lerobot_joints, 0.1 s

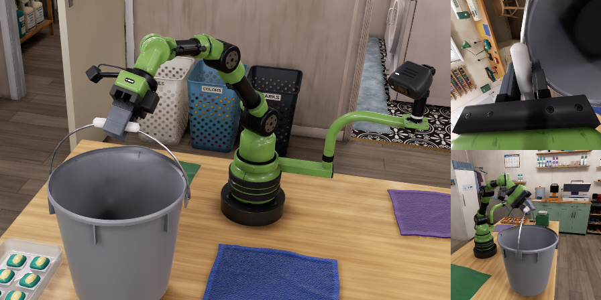R joints 33 31 48 -5 65 41, 417 -231 423, 69 -23 -68, -71 -2 -71, 20. Camera 1372 126 959, -86 -13 -49, -18 98 5
{"j1.pos": 32.9, "j2.pos": 31.4, "j3.pos": 48.1, "j4.pos": -4.8, "j5.pos": 64.7, "j6.pos": 40.9, "grip.pos": 21}

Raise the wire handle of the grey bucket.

{"j1.pos": 32.2, "j2.pos": 29.4, "j3.pos": 50.9, "j4.pos": -5.0, "j5.pos": 63.5, "j6.pos": 41.7, "grip.pos": 0}
